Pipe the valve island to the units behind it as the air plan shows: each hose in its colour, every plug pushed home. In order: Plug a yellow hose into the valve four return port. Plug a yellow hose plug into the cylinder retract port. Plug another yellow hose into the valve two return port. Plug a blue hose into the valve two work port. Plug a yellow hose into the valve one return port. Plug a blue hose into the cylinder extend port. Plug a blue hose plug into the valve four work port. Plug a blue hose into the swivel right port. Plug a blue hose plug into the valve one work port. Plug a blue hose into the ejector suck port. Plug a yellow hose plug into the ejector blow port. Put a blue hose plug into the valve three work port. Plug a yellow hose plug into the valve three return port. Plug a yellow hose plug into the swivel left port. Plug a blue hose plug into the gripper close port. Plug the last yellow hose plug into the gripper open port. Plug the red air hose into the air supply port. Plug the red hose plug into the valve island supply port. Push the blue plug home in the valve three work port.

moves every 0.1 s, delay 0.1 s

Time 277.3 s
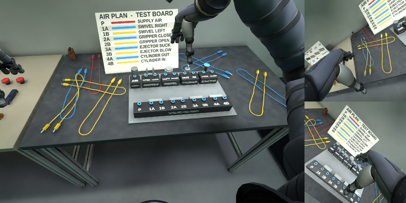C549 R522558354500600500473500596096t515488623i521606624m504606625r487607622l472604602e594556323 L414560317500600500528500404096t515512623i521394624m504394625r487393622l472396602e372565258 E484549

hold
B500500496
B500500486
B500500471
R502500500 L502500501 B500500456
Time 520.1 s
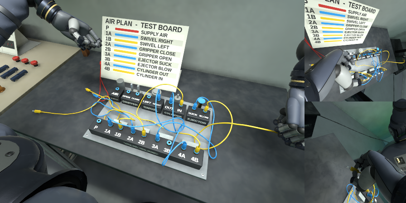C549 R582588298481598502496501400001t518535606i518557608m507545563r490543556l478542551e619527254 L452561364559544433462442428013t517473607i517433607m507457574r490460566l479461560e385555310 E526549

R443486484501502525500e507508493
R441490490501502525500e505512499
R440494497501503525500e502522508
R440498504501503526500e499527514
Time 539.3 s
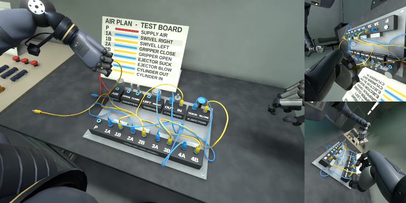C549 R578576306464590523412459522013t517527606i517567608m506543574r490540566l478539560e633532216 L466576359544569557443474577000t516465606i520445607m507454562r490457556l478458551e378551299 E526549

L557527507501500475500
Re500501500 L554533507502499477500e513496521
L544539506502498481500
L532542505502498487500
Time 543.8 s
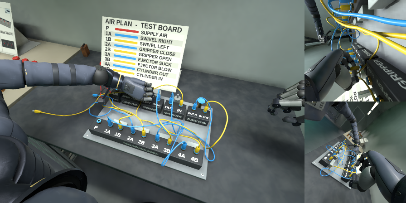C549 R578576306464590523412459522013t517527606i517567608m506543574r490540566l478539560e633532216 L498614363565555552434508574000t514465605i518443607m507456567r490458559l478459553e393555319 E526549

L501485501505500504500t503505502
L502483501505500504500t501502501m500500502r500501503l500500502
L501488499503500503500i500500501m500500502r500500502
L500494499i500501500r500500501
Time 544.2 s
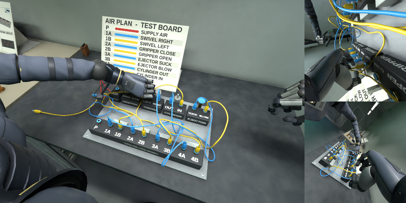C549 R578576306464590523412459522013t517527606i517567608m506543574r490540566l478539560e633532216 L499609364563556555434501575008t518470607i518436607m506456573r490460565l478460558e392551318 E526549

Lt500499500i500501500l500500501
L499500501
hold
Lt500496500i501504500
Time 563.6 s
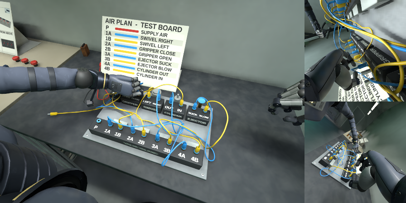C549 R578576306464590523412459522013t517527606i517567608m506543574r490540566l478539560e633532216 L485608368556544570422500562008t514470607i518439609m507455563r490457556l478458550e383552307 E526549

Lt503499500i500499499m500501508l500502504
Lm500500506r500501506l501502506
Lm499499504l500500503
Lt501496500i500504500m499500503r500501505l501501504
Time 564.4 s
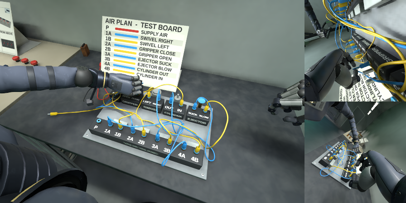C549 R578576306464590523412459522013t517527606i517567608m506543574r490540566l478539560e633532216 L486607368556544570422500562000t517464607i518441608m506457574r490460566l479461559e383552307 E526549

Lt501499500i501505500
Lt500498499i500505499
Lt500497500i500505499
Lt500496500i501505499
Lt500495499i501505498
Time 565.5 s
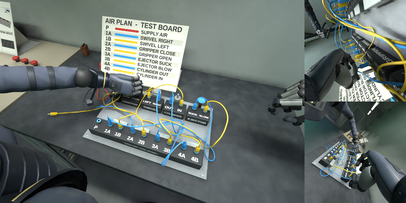C549 R578576306464590523412459522013t517527606i517567608m506543574r490540566l478539560e633532216 L486607368556544570422500562000t518461606i519448608m506456572r490460564l479460558e383552307 E526549

L499511501m500500497r500500497
L499512501m500500497r500500497l500500498
L498514501i504517488m500500497r500500497l500500498
L498513501t503484490m500500497l500500498
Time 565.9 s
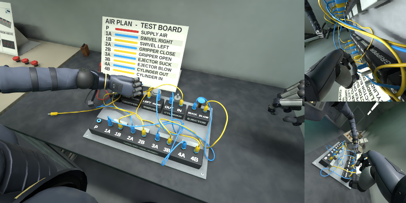C548 R578576306464590523412459522013t517527606i517567608m506543574r490540566l478539560e633532217 L486609369556544570422500563000t517459605i520449607m506457568r490460561l479461555e384552309 E526549

L498513501m500500497r500499497l500499498
Lm500500497l500499498
Lm500499498
Lr500499499l500499499
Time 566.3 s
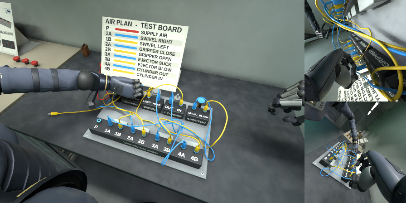C548 R578576306464590523412459522013t517527606i517567608m506543574r490540566l478539560e633532217 L486610369556544570422500563000t514458604i519449607m506456564r490459558l479460552e384552310 E526549

Lm500499499
Lr500499499l500499499
Lr499499499
hold
L497506502r500499499
L497501502
L497499503r500499500
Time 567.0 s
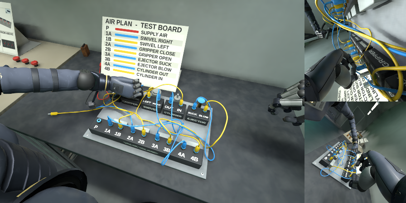C548 R578576306464590523412459522013t517527606i517567608m506543574r490540566l478539560e633532217 L486610368556544570422500563000t514458604i519449607m506455563r490458556l478458551e384552310 E526549

L498499502
hold
hold
hold
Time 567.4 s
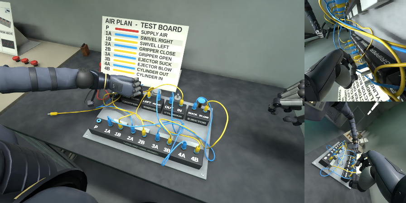C549 R578576306464590523412459522013t517527606i517567608m506543574r490540566l478539560e633532216 L486609368556544570422500562000t514458604i519450607m506455563r490457556l478458551e384552308 E526549

L500500501
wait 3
L500500500
hold
hold
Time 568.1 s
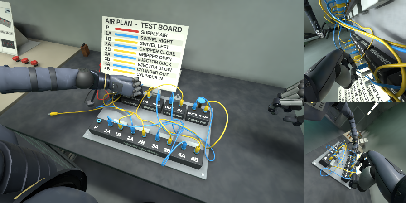C549 R578576306464590523412459522013t517527606i517567608m506543574r490540566l478539560e633532216 L486609368556544570422500562000t514458604i519450607m506455563r490457556l478458551e384552308 E526549

hold
Lt506485491
Lt505492496i502508493m500500502r500501502l500501501
Lt504505500i500493499m500501507r500502506l501501503
Lt503513502i498485501m500502508r500503507l501502508
Lt503513502i497483501m500501508r500502507l501501505
Lt502514503i498487501m500500506
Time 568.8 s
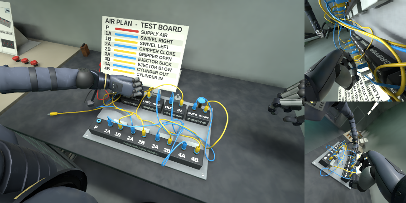C549 R578576306464590523412459522013t517527606i517567608m506543574r490540566l478539560e633532216 L486609368556544570422500562002t517466605i518440607m506457570r490460562l479460556e384552308 E526549

Lt500505501i499496500l500500502
Lr500500502
L499499499t500499500i500502500
L495495495
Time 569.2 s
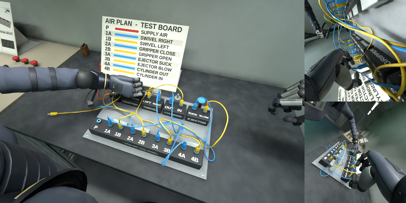C549 R578576306464590523412459522013t517527606i517567608m506543574r490540566l478539560e633532216 L486609368556544570422500562014t517473607i517432608m506457575r490460566l479460559e384552308 E526549

L490489490
L487479485
L487468484
L488454489499501502500
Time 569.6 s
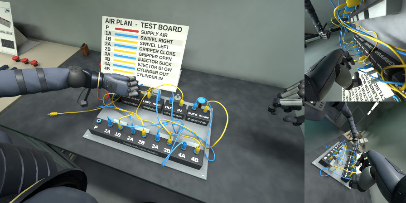C549 R578576306464590523412459522013t517527606i517567608m506543574r490540566l478539560e633532216 L482602363556544570422500562013t517473607i517433608m506457575r490460566l479460559e379553301 E526549

L487447496497503506500
L478454500493506514500
L466468501489509522500
L456491500487510526500
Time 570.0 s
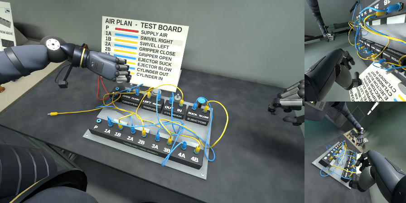C549 R578576306464590523412459522013t517527606i517567608m506543574r490540566l478539560e633532216 L473583361553556563427494568013t517473607i517433608m506457575r490460566l479460559e376554293 E526549

L452511499486510526500
L450521497485510526500
L449524495484509527500
L448524493483508526500
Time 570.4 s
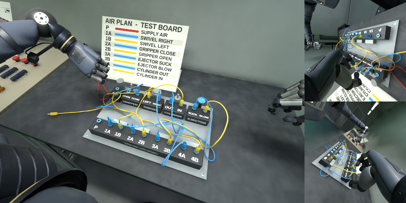C549 R578576306464590523412459522013t517527606i517567608m506543574r490540566l478539560e633532216 L452588359534584542442483580013t517473607i517433608m506457575r490460566l479460559e378552298 E526549

L447524492482508525500
L447525492482507525500
L447526492482506524500
L448527491481505524500
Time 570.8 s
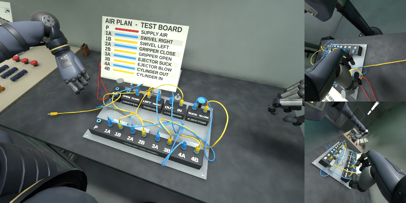C549 R578576306464590523412459522013t517527606i517567608m506543574r490540566l478539560e633532216 L427599355503598517456486589013t517473607i517433608m506457575r490460566l479460559e380551303 E526549

L451527491481504523500
L456527492483503520500
Re500500500 L464527493486502517500e510499514
L477528495490501511500
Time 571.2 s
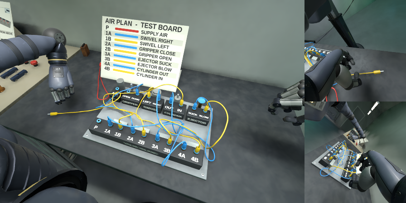C549 R578576306464590523412459523013t517527606i517567608m506543574r490540566l478539560e633532216 L406610350473596492463497593013t517473607i517433608m506457575r490460566l479460559e384551308 E526549

L488527498495501506500
L496522499
L500514499
L500507499
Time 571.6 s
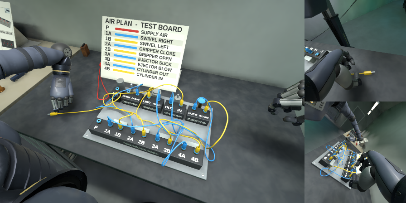C549 R578576306464590523412459523013t517527606i517567608m506543574r490540566l478539560e633532216 L401621349465593486464500593013t517473607i517433608m506457575r490460566l479460559e387552312 E526549

hold
hold
L500500500
L496503500
L490507500
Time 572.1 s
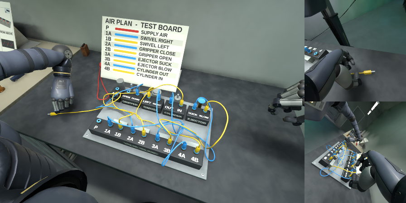C549 R578576306464590523412459523013t517527606i517567608m506543574r490540566l478539560e633532216 L401622349465593486464500593013t517473607i517433608m506457575r490460566l479460559e387552312 E526549

L485511499
L484513499500501500500
L486515499
L490515499
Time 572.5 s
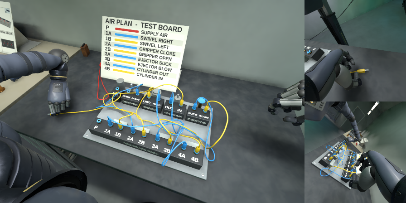C549 R578576306464590523412459522013t517527606i517567608m506543574r490540566l478539560e633532216 L394627349465593487465500594013t517473607i517433608m506457575r490460566l479460559e387553312 E526549

L495514499
L499512500
L500509500
L500506500
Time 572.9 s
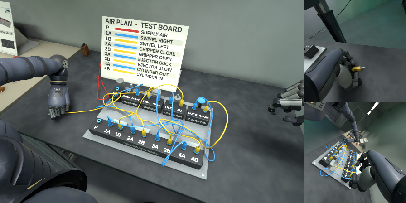C549 R578576306464590523412459522013t517527606i517567608m506543574r490540566l478539560e633532216 L392633349465593486465500594013t517473607i517433608m506457575r490460566l479460559e388554313 E526549

L500503500
hold
hold
Lt500496500i501505500
L500501500
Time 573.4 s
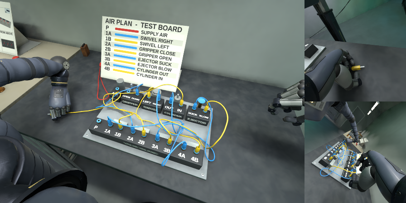C549 R578576306464590523412459522013t517527606i517567608m506543574r490540566l478539560e633532216 L392634349465593487465500594013t518473607i517433608m506457575r490460566l479460559e388554314 E526549

Li501505500
Lt499497500i500505500
Li500505500
Lt499498500i500505500
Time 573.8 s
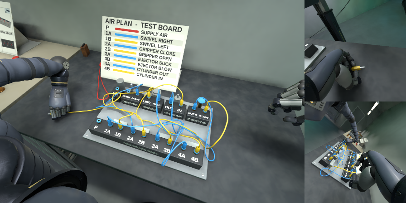C549 R578576306464590523412459522013t517527606i517567608m506543574r490540566l478539560e633532216 L392634349465593487465500594005t518469606i518440608m506457575r490460566l479460559e388554314 E526549

Lt500501500i500501500
Lt500495497i501506496m500500498r500499498l500500499
Lt502487493i503512492m500500497r500500497l500500497
Lt502483491i503515490m500500497r500500497
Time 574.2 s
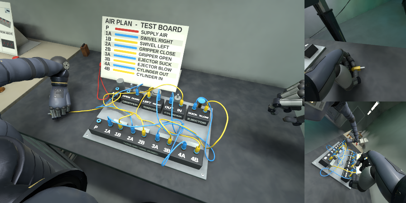C549 R578576306464590523412459522013t517527606i517567608m506543574r490540566l478539560e633532216 L392634349465593487465500594003t518468606i519443607m507457574r490460565l478460558e388554314 E526549

Lt501488494i501511494m500500497r500500497l501499498
Lt501489495i498509496m500500497r500500497l501499498
Lt501491496i498508497m500500497r500500497l501499498
Lt502490495i499509496m500500497r500500497l500500498
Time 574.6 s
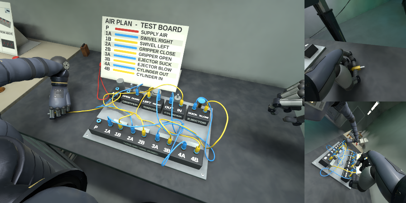C549 R578576306464590523412459522013t517527606i517567608m506543574r490540566l478539560e633532216 L392634349465593487465500594001t518466606i520443607m507457570r490460562l479459555e388554314 E526549

Lt502488493i502511494m500500497r500500497l500500498
Lt502486492i503513493m500500497l500500498
L500500500m500500497r500499498l500499498
L500498499i500514492m500500497r500499498l500499498
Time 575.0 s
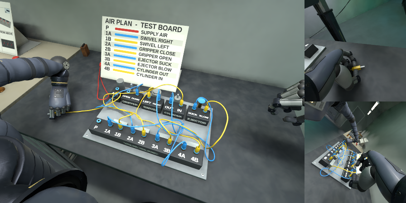C549 R578576306464590523412459522013t517527606i517567608m506543574r490540566l478539560e633532216 L392634349465593487465500594001t518466606i520443607m507457566r490460558l479459553e388554314 E526549

L500495500t502484491i503515491m500499498
L500492500t501488493i502511493m500499498r500499499
L500490500501500498500t500493496i501507496r500499499l500499499
L501487499503500495500m500499499
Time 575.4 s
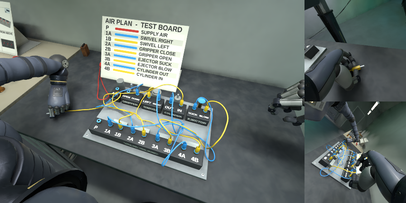C549 R578576306464590523412459523013t517527606i517567608m506543574r490540566l478539560e633532216 L393631348465593487465500594001t519466606i521444608m507456563r490459557l478458551e388554313 E526549

L502482499504499490500t501493496r499499499
L502476498505499486500r499498499
L507470498507499481500i502508496l500501500
L517466497509498477500r500499500
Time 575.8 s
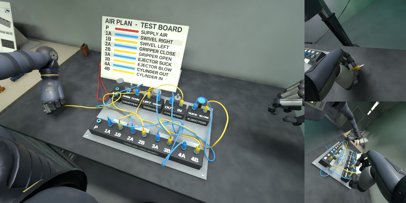C549 R578576306464590523412459522013t517527606i517567608m506543574r490540566l478539560e633532216 L394623348481598493464499593001t519466606i518443608m507455562r490457555l478457550e383553306 E526549

L527464495510496475500t501491495i502510494
L535466494511495474500t501489494i502511493
L541468494511495473500t501487493i502513492e489509472
L545470494512494473500t501485492i501515490e491513475
